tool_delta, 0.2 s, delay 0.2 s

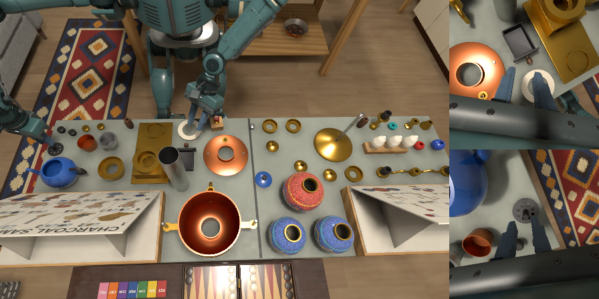R -574 708 366, 1 100 0, -98 1 21, 23. L -77 654 409, -31 86 -41, -79 1 62, 29. Base. Camera 770, 2 90 44, 100 -2 0

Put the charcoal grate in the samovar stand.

R504503503500500501500 L492526543533514452500
